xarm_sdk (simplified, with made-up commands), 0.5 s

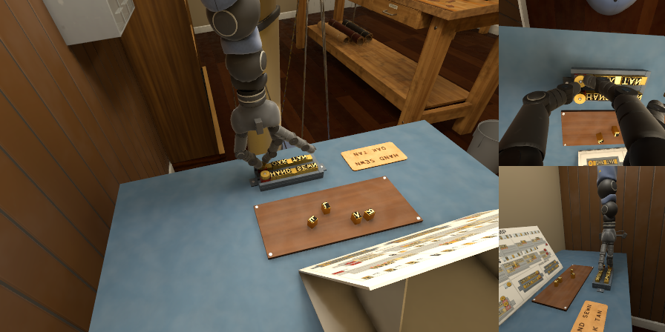R 142 -702 63, 5 4 -100, 83 55 6, 59, tips 0 -13 176, 15 11 179, -15 125 156. Base. Camera 353 -1179 528, -34 65 -68, 92 38 -10
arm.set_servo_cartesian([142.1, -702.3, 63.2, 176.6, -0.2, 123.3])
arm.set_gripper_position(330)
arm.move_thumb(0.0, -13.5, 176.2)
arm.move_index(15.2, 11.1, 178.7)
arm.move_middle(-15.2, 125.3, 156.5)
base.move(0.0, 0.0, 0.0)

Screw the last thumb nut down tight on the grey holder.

arm.set_servo_cartesian([139.8, -702.4, 54.2, 176.9, -0.4, 112.8])
arm.set_gripper_position(318)
arm.move_thumb(0.0, -13.0, 178.2)
arm.move_index(15.2, 5.8, 174.3)
arm.move_middle(-15.2, 126.6, 155.5)
